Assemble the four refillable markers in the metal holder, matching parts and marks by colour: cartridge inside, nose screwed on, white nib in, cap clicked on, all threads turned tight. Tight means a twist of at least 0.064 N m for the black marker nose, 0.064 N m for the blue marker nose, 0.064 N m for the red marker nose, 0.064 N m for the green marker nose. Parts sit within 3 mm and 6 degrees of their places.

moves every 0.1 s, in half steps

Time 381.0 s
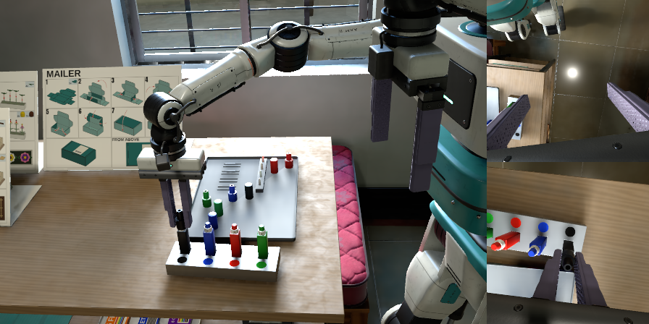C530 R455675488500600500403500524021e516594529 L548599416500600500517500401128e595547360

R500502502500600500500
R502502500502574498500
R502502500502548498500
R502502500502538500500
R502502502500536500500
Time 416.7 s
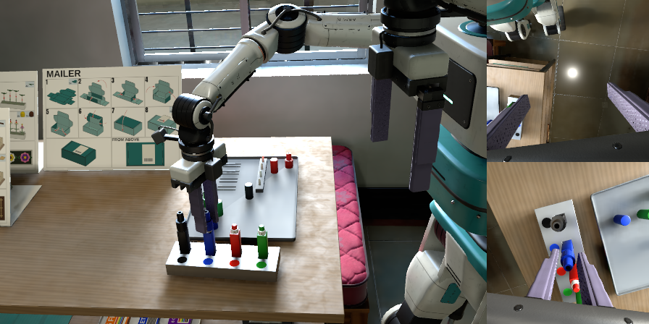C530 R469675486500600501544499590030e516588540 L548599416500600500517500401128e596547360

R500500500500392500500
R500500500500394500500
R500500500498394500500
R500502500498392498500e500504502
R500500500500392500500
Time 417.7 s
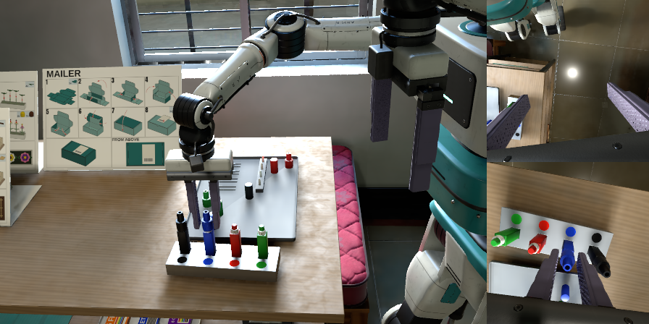C530 R469675486500600500400500497030e516592542 L548599416500600500517500401128e596547360

R500500500500392498500
R500500500500392500500
R500500500500392500500
R500500500500394498500
R500500500500394498500e502498500
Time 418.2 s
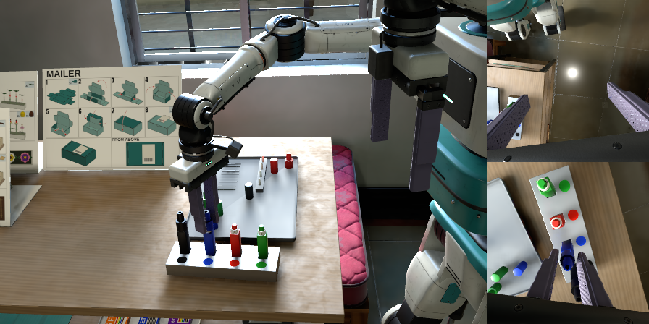C530 R469675486500600501451501413030e516594542 L548599416500600500517500401128e596547360

R500500500498392500500
R500500500498392500500
R500502502500392500500
R500500500500396500500
R500500500500430500500
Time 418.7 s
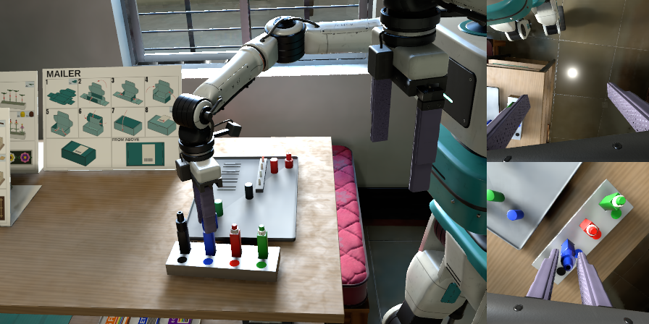C530 R469675486500600500549500413030e516595543 L548599416500600500517500401128e596547360

R500500500500472500500
hold
R500500500500500500470
hold
hold
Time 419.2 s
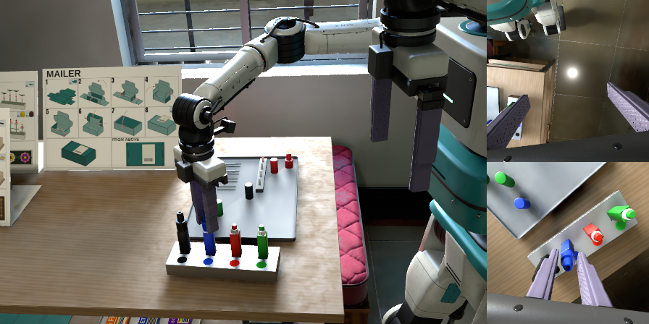C530 R469675486501600500559500420029e516595543 L548599416500600500517500401128e596547360

hold
hold
hold
R500500500502548500500
R500500500502594500500
R500500500500608500500
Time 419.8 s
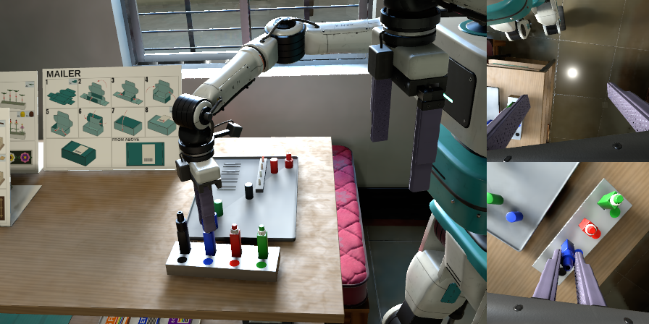C530 R469675486501600500528500404021e516595542 L548599416500600500517500401128e596547360

R500500502500608502500e500488500
R500500500500608500500
R498500500500604500500
R500500500502578500500
R500500500502550500500
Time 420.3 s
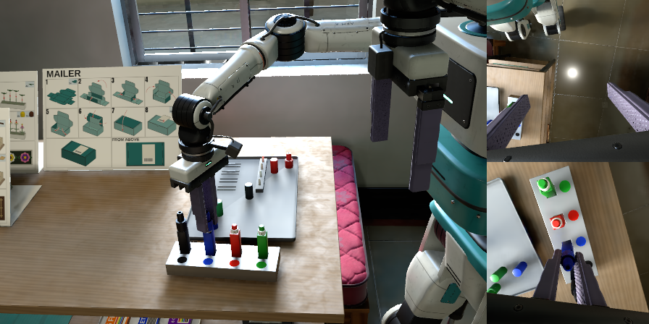C530 R469675486501600500439500421021e516593542 L548599416500600500517500401128e596547360

R500500502500538500500
R500500502500536500500
R500500500502536500500
R500500500502542500500
R500500502502566500500
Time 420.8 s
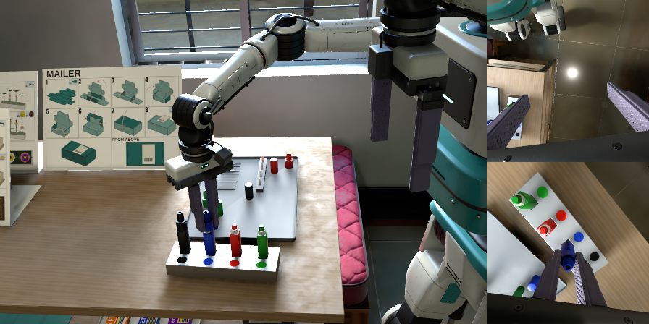C530 R469675486501600500414501449021e516593542 L548599416500600500517500401128e596547360

R500500502500588500500
R500500502500576500500
R500500500502550500500
R500500500502538500500
R500500500502536500500
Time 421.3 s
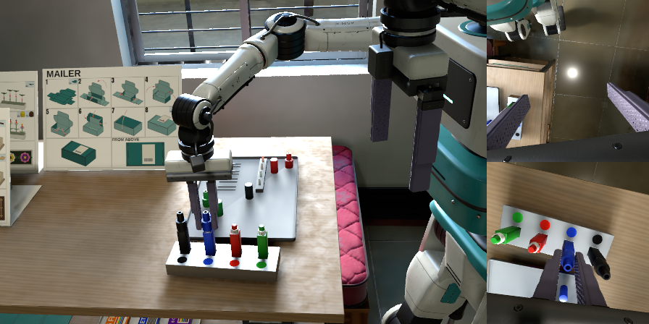C530 R469675486501600500400501507021e516592542 L548599416500600500517500401128e596547360

R500500502500536500500
R500500502500540500500
R500500500502566500500e502488496
R500500500502590500500
R500500500502576500500
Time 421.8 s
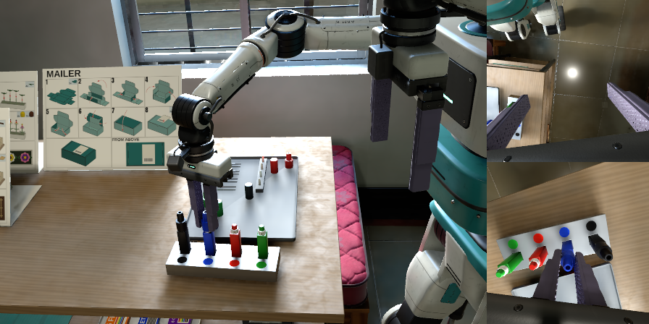C530 R469675486501600500419500559021e516591542 L548599416500600500517500401128e596547360

R500500500502550500500
R500500500500538500500
R500500500500536500500
R500500500500496500500
hold
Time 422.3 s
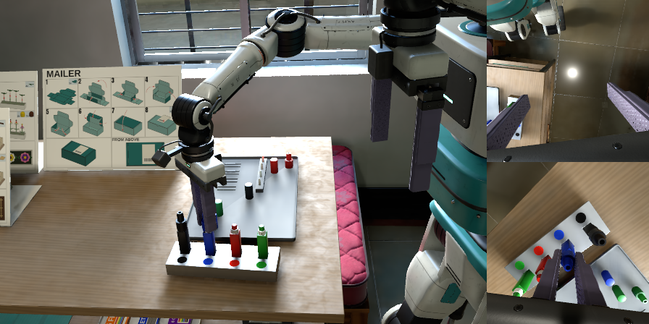C530 R469675486500600500440500580021e516590541 L548599416500600500517500401128e596547360

hold
hold
hold
R500500500500544500500
R500500500500586500500
R500500500500598500500
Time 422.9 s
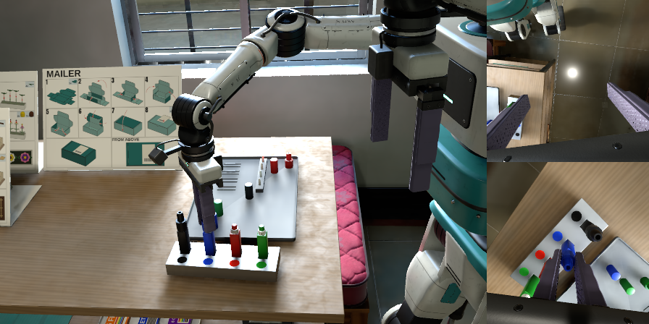C530 R469675486501600500465500594021e516590541 L548599416500600500517500401128e596547360

R500500500500600500500
R500500498502600500500
R500500498502600500500
R500500500500602500500e500486494
R500500500498602500500
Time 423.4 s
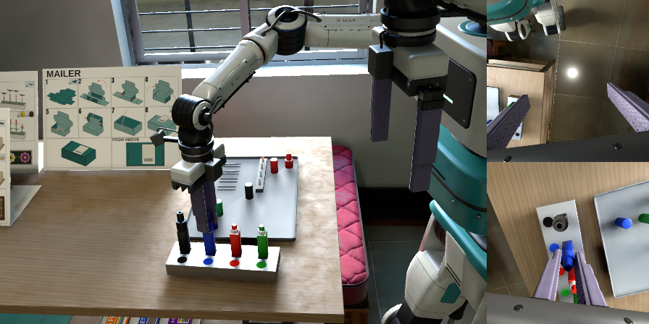C530 R469676486501600500557499582021e516588540 L548599416500600500517500401128e596547360

R500500500500600500500
R500500498500600500500
R500500498500600500500
R500500498500600500500
R500500498500600500500
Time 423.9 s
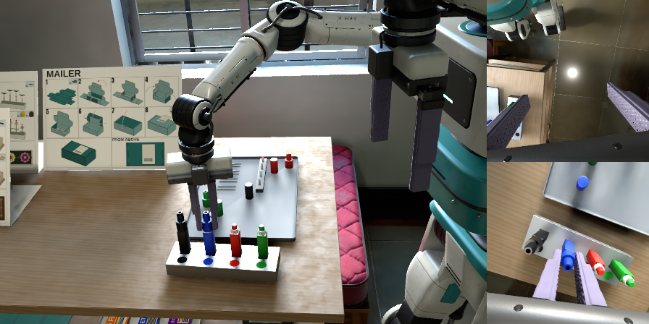C530 R469676486501600500600499501021e516586539 L548599416500600500517500401128e596547360

R498500500500594500500
R498500500500558500500
R498500500498520502500
hold
hold
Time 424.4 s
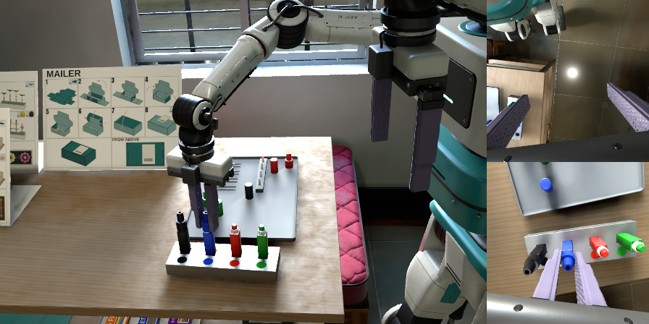C530 R469676486500600500590500457021e517584539 L548599416500600500517500401128e596547360

R498500498500500500510
R500500498500500500509
R500500500
hold
hold
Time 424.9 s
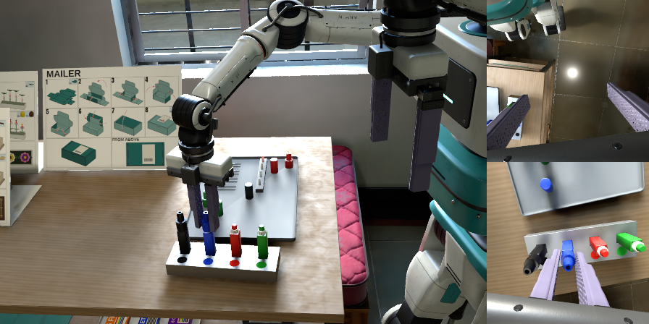C530 R469676486500600500590500457030e517584539 L548599416500600500517500401128e596547360

hold
R500500500500492500500
R500500500500454500500
R500500500500414500500
R500500500500396500500
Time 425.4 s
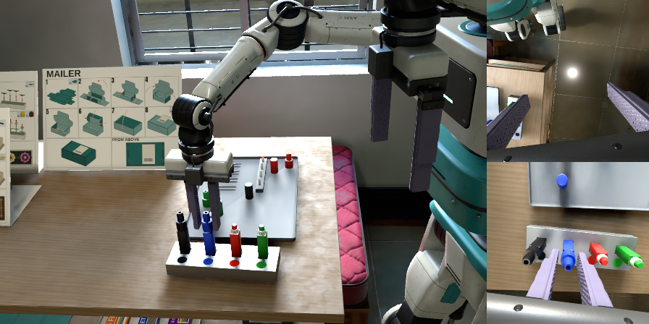C530 R469676486500600500599500490030e516585539 L548599416500600500517500401128e596547360

R500502500498392500500
R500500500498392500500
R500500500500394500500
R500500500500394500500
R500500500500392500500
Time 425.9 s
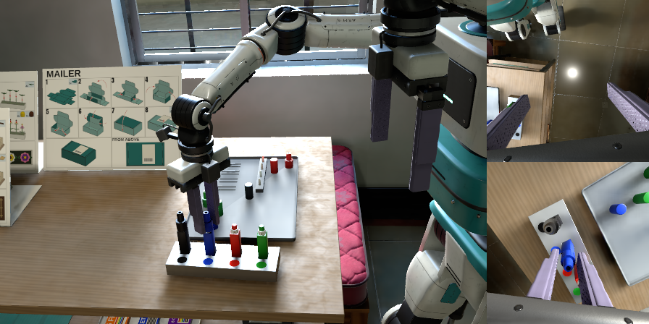C530 R469676486501600500561499580030e516589540 L548599416500600500517500401128e596547360

R500500502500392502500e498500500
R500502500498392500500
R500500500498392500500
R500500500500394500500
R500500500500394500500
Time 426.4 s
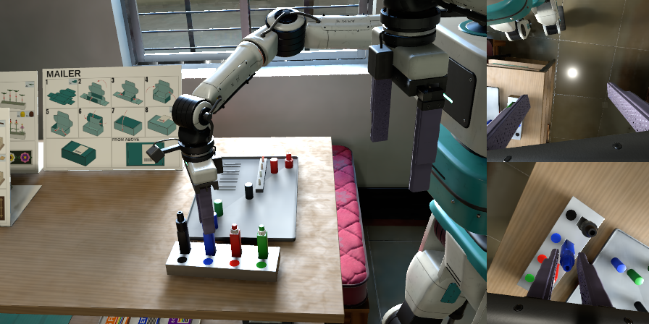C530 R469676486501600500463500593030e516590541 L548599416500600500517500401128e596547360

R500500500500392500500
R500500502500392500500
R500500500498392500500
R500500500498392500500
R500500500500392500500
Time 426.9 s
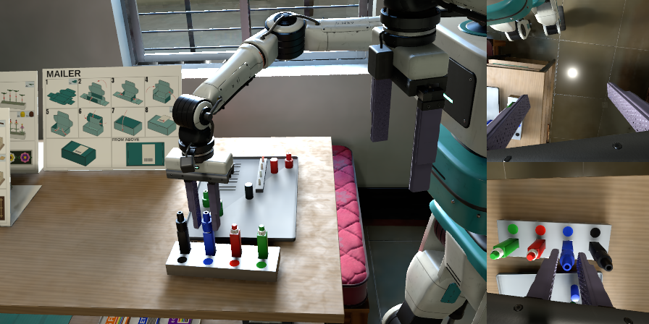C530 R469676486500600500401500516030e516592542 L548599416500600500517500401128e596547360

R500500500500394500500
R500500500500394500500
R500500500500392500500e500496498
R500500500500392500500
R500500498500392500500
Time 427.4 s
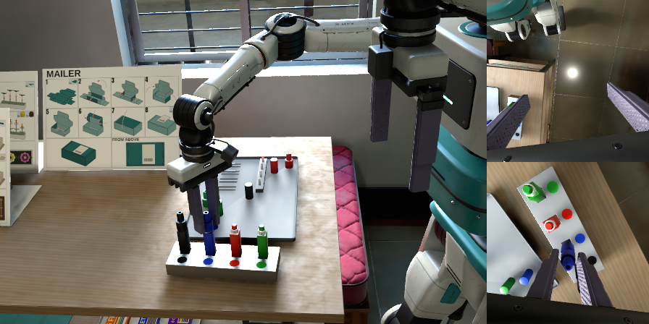C530 R469676486500600500435500424030e516593543 L548599416500600500517500401128e596547360

R500500500500392500500
R500500500500394500500
R502500500500394500500
R502502500500392500500
R500500500500400500500
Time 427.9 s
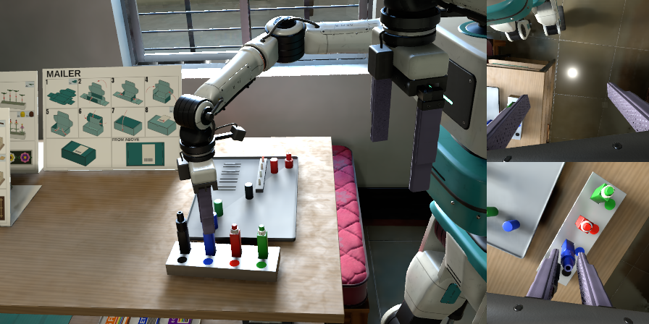C530 R469676486500600500532500405030e516595543 L548599416500600500517500401128e596547360

R500500500500438500500
R500500500500478500500
R500500500
R500500500500500500470
hold
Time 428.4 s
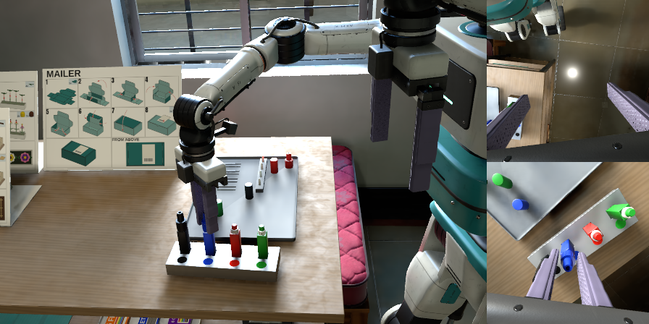C530 R469676486500600499557500418030e516595543 L548599416500600500517500401128e596547360

hold
hold
hold
hold
R500500500500546500500
R500500500500592500500
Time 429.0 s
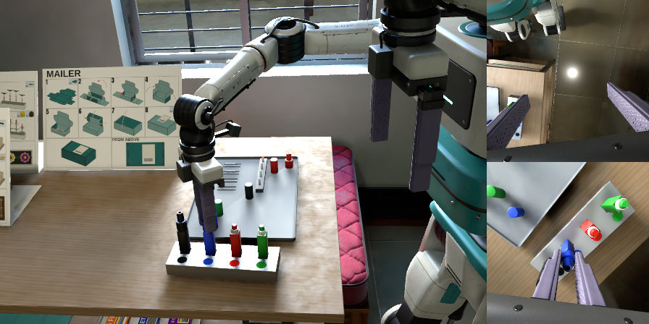C530 R469676486500600500535500406021e516595543 L548599416500600500517500401128e596547360

R498500500500608500500e500488496
R498500500500608500500
R498500500500608500500
R500500500500608500500
R500500500500608500500
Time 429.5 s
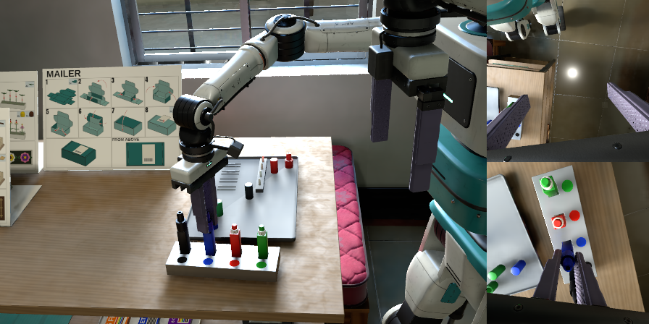C530 R469676486500600500438500422021e516593543 L548599416500600500517500401128e596547360

R500500500502608500500
R500500500502608500500
R500500502500608500500
R500500502500608500500
R500500502500610500500
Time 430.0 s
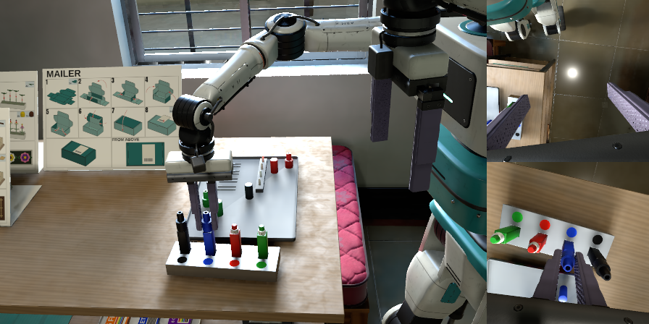C530 R469676486500600500401500513021e516593542 L548599416500600500517500401128e596547360

R500500500502608500500e500488492
R500500500502608500500
R500500500502608500500
R500500500500608500500
R500500500500608500500
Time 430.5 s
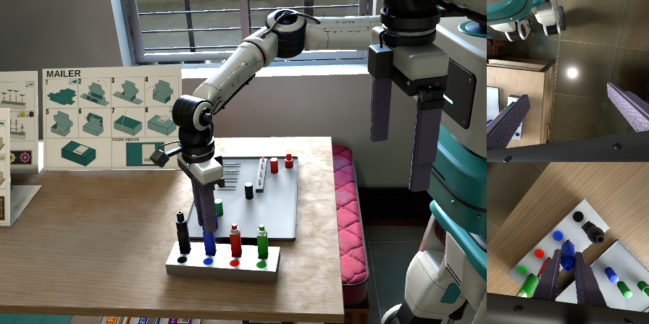C530 R469676486500600500461500592021e516591541 L548599416500600500517500401128e596547360

R500500500500608500500
R500500500500608500500
R500500500500608500500
R500500500500608500500
R500500500502608500500e500486490
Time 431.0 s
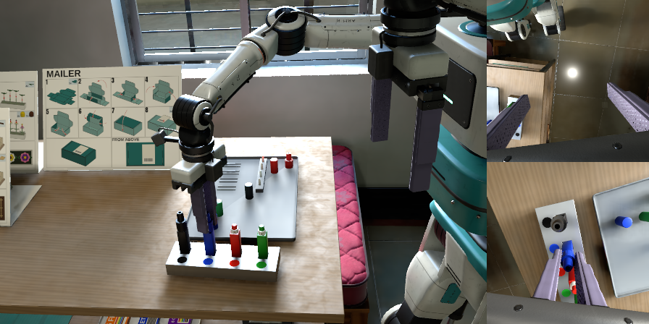C530 R469676486501600500559500581021e516589541 L548599416500600500517500401128e596547360

R500500500502608500500
R500500500500608500500
R500500500500608500500
R500500500500608500500
R500500500500608500500
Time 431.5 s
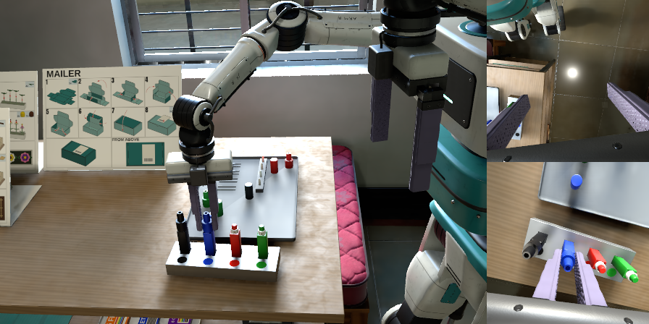C530 R469676486500600500600500491021e516586540 L548599416500600500517500401128e596547360

R500500500500602500500
R500500500500564500500
hold
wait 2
R500500500500500500510
R500500500500500500509
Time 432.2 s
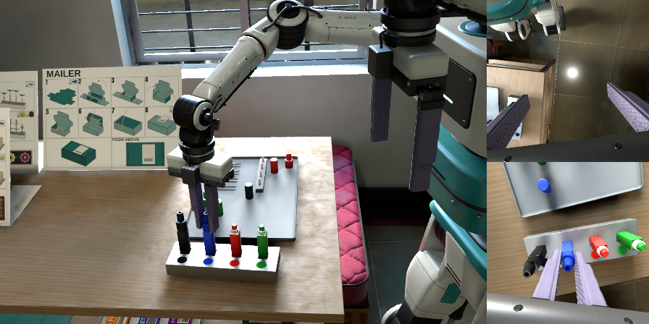C530 R469676486500600499589499454021e517585539 L548599416500600500517500401128e596547360

hold
hold
hold
hold
R500500500500476500500
R500500500500432500500
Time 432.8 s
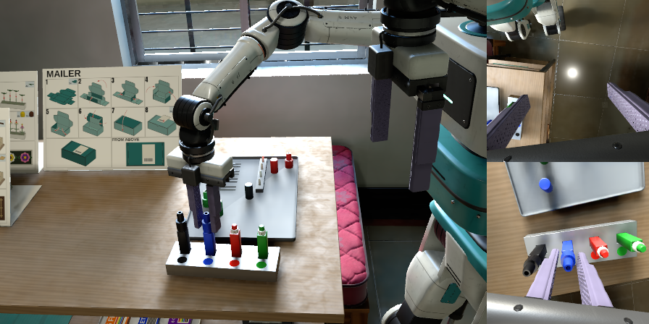C530 R469676486500600499592499461030e517585539 L548599416500600500517500401128e596547360

R500500500500402500500
R500500500500394500500
R498500500500392500500
R500500500500392500500
R500500500498394500500e500504504
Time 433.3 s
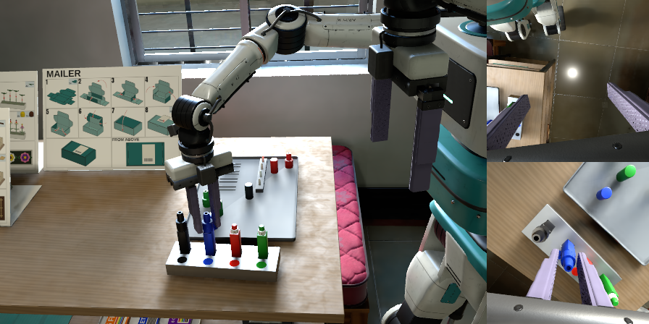C530 R469676486501600500583499555030e516588540 L548599416500600500517500401128e596547360

R500500500498394500500
R498500500500392502500
R500500500500392500500
R500500500500392500500
R500500500498392500500
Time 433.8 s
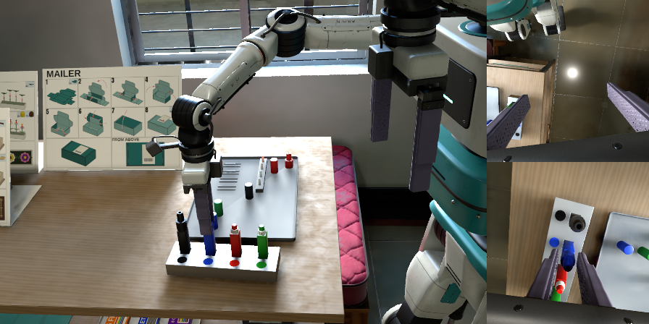C530 R469676486501600500496500600030e516590541 L548599416500600500517500401128e596547360

R502500500500392500500
R500500500500394500500
R500500500500394500500
R500500500498392500500
R500502500498392500500e500498502
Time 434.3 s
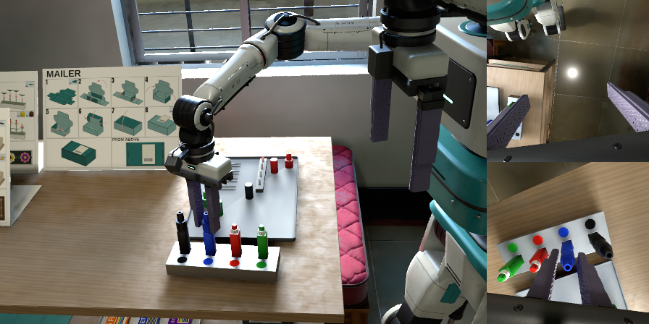C530 R469676486500600500412500548030e516592542 L548599416500600500517500401128e596547360

R500502500500392500500
R498498498500392500500
R500500500500394500500
R500500500500394500500
R500500500500392500500
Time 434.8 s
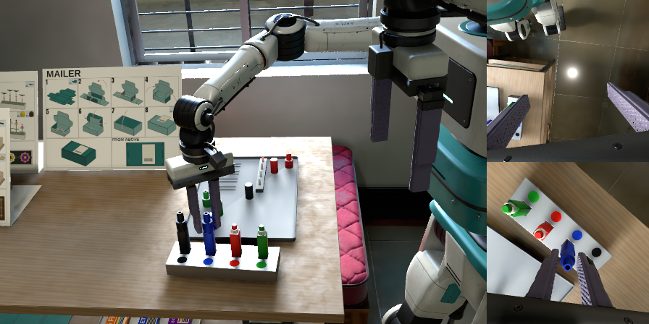C530 R469676486500600500413500450030e516593542 L548599416500600500517500401128e596547360

R500500500500392500500
R500500500500392500500
R500500500500392500500
R500500500500394500500
R500500500500394500500
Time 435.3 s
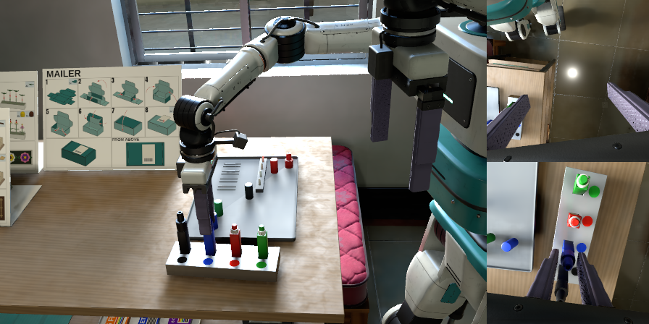C530 R469676486500600500498500400030e516595543 L548599416500600500517500401128e596547360

R500500500500392500500
R500500502500416500500
R500500502500460500500
hold
hold
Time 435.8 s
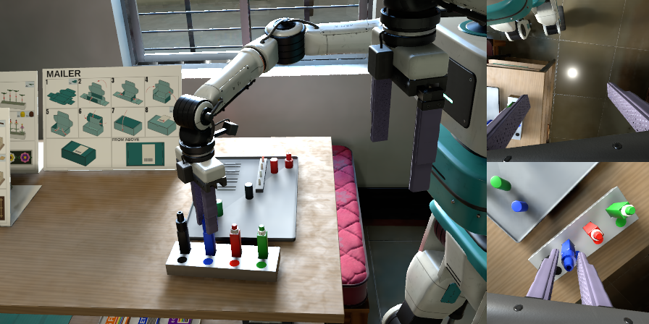C530 R469676486500600499554500416030e516596544 L548599416500600500517500401128e596547360

R500500498500502500470
hold
hold
hold
hold
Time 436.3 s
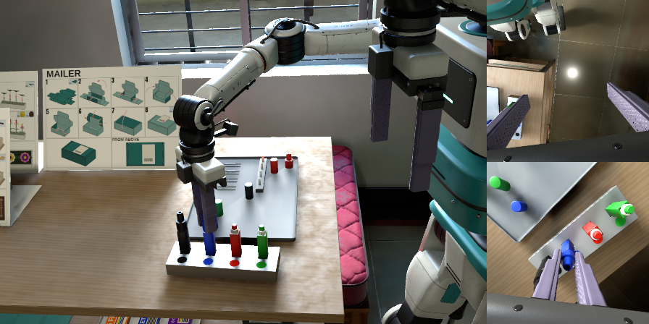C530 R469676486500600500553500415021e516596543 L548599416500600500517500401128e596547360

hold
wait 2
R500500500500542500504
R500500500500586500500e500492496 Le502500500
R500502500500602500500
R500500500500602500500
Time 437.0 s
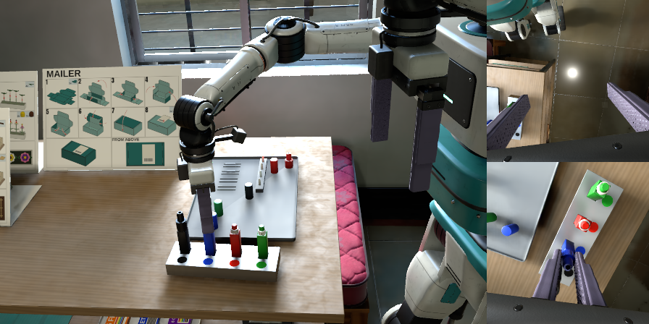C530 R469676486500600500505500400021e516594543 L548599416500600500517500401128e596547360

R500500500500602500500
R500500500500492500500
hold
hold
hold
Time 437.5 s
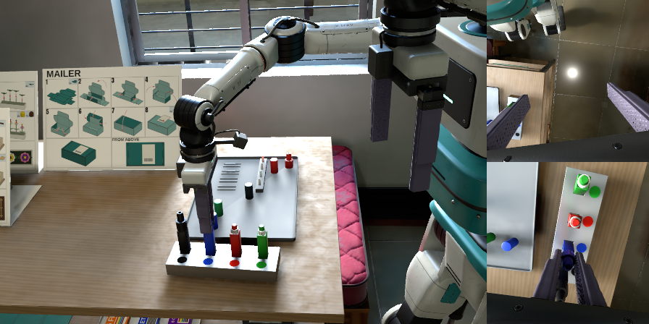C530 R469676486500600500489500401022e516595543 L548599416500600500517500401128e596547360

hold
R500500500500544500500
R500500500500588500500
R500500500500604500500
R500500500500606500500
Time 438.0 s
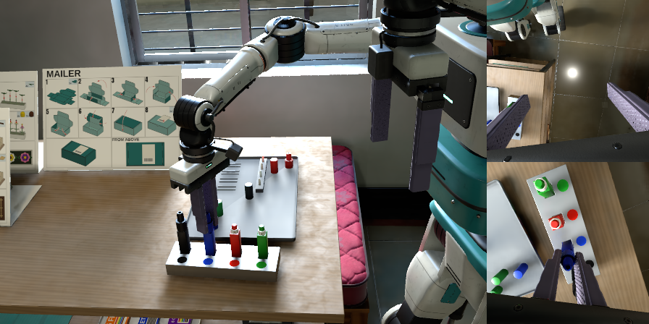C530 R469676486500600500432500427022e516594543 L548599416500600500517500401128e596547360

R500500500500606500500
R500500500500604500500e502490500
R500500500500604500500
R500500500500606500500
R498500500500606502500
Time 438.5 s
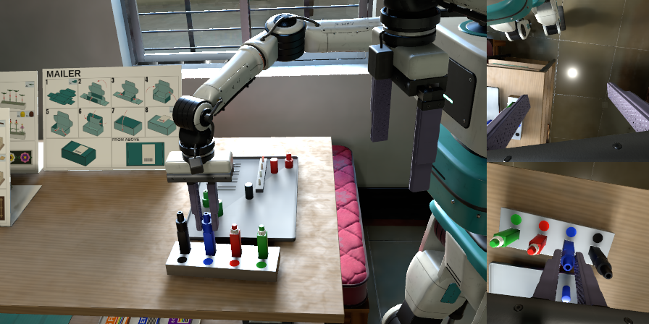C530 R469676486500600500402500518022e516593542 L548599416500600500517500401128e596547360

R498500500500604502500
R498500500500604502500
R498500500500606502500
R498500500500606502500e500490498
R498500500500604502500
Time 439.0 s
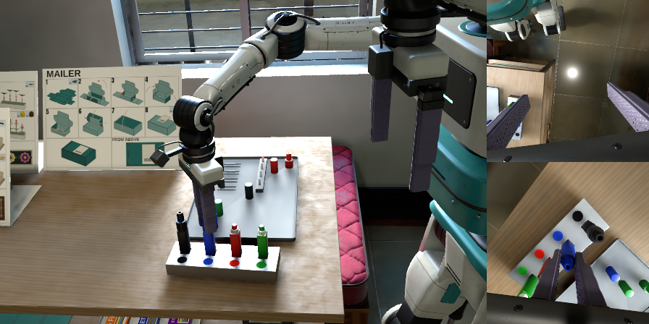C530 R469676486500600500463500593022e516592542 L548599416500600500517500401128e596547360

R498500500500604500500
R500500500500606500500
R500500500500606502500
R500500500500604502500
R498500500500604500500e500486492
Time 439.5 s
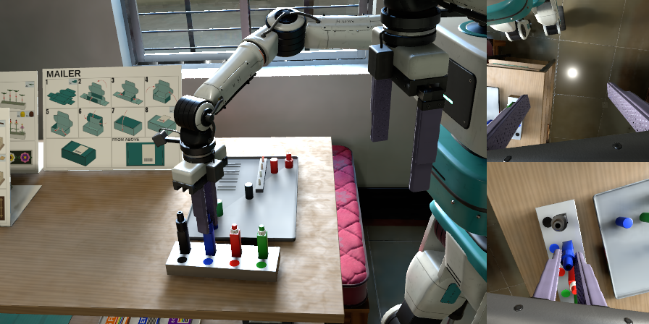C530 R469676486500600500558500582022e516590542 L548599416500600500517500401128e596547360

R498500500500600500500
R500500500500574500500
R500500500500548500500
R498500500500536500500
R498500500500532500500
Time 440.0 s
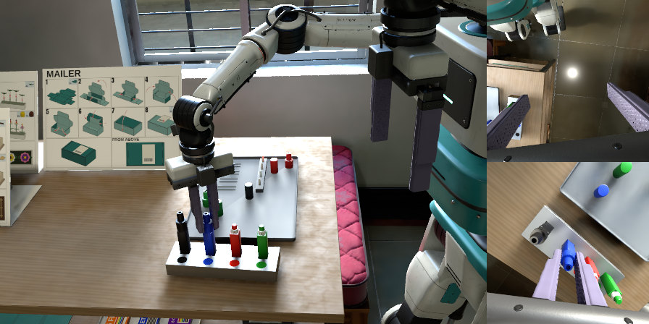C530 R469676486500600500593500538022e516588540 L548599416500600500517500401128e596547360

R500500500500532500500
R500500500500532502500
R500500500500524500500
R500500500500516500500
R500500498500512500500
